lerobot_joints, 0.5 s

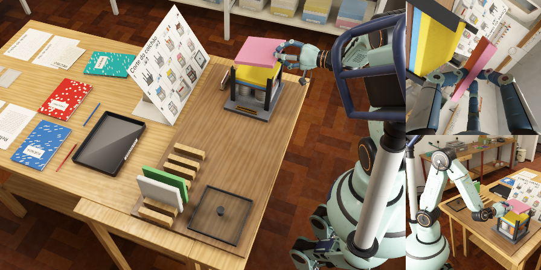R joints 46 9 138 -62 -68 28, 449 -184 276, 96 17 -21, 21 4 98, 17, tips 0 -20 146, 12 8 145, -13 8 145. Torso joints 276. Base. Camera -40 807 1257, 40 -44 -80, -79 -61 -6
{"j1.pos": 45.6, "j2.pos": 8.6, "j3.pos": 137.7, "j4.pos": -62.4, "j5.pos": -67.7, "j6.pos": 28.0, "grip.pos": 12, "thumb_x.pos": 0.0, "thumb_y.pos": -20.0, "thumb_z.pos": 145.9, "index_x.pos": 11.7, "index_y.pos": 7.9, "index_z.pos": 144.8, "middle_x.pos": -12.8, "middle_y.pos": 8.1, "middle_z.pos": 144.6, "t1.pos": 276.5, "forward.pos": 0.0, "left.pos": 0.0, "turn_left.pos": 0.0}

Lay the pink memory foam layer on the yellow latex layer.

{"j1.pos": 44.5, "j2.pos": 14.9, "j3.pos": 138.2, "j4.pos": -59.1, "j5.pos": -70.9, "j6.pos": 20.1, "grip.pos": 2, "thumb_x.pos": 0.0, "thumb_y.pos": -13.3, "thumb_z.pos": 143.1, "index_x.pos": 9.7, "index_y.pos": 2.4, "index_z.pos": 142.8, "middle_x.pos": -13.4, "middle_y.pos": 5.3, "middle_z.pos": 144.3, "t1.pos": 276.4, "forward.pos": -0.1, "left.pos": -0.1, "turn_left.pos": 0.0}
